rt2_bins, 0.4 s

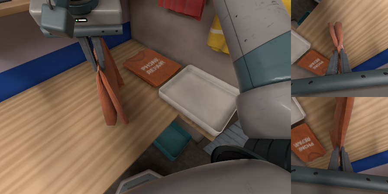R 614 -22 1184, 18 5 -98, 10 99 7, 6. L 434 -4 1183, 30 4 -95, 10 99 7, 7. Base. Head -20 52. Camera 127 -27 1405, 57 -21 -79, -34 -94 0

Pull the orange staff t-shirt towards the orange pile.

0 128 128 128 128 128 128 246 128 128 128 128 128 128 246 128 128 98 128 128
